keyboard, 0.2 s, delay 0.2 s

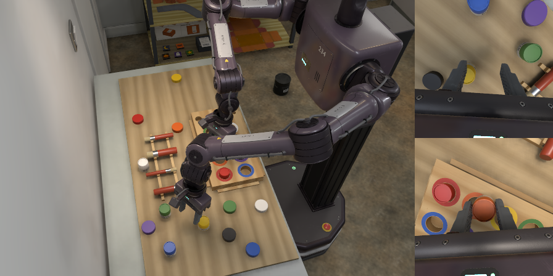R 29 1101 829, -18 97 -18, -69 1 73, 36. L -53 1105 568, -13 98 -14, -73 0 69, 53. Base. Camera 1204, 0 78 62, 100 0 0

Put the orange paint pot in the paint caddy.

R> d2 f8 x10 L> a23 f3 s32 k1 e7 j1
